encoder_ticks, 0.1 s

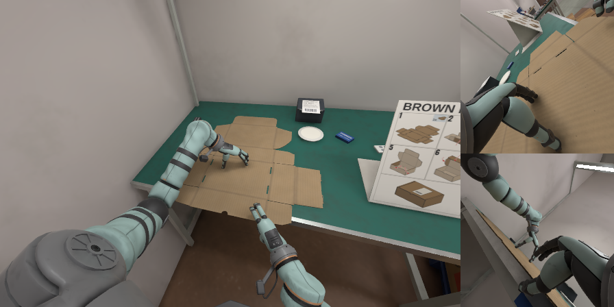R joints 23 10 -57 104 -25 -23 50, 385 164 796, 48 60 -64, 40 50 77, 52, tips 13 7 105, 18 72 106, 4 72 105. L joints 32 35 11 86 94 -106 -15, 543 340 793, 2 -1 -100, -63 78 -2, 80, tips 13 7 104, 18 -87 105, 3 -85 105. Torso joints 189. Base. Head 34 35. Camera 164 49 1312, 56 45 -69, 54 -83 -11
2309,2156,1400,3229,1764,1783,2618,52,13,7,105,18,72,106,4,72,105,2415,2443,2175,3030,3116,841,1883,80,13,7,104,18,-87,105,3,-85,105,189,0,0,2048,2430,2441

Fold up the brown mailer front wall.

2341,2127,1410,3178,1768,1794,2620,52,13,7,105,18,72,106,4,72,105,2419,2441,2168,3016,3108,839,1880,79,13,5,105,17,-86,105,3,-86,106,188,0,0,2048,2429,2441
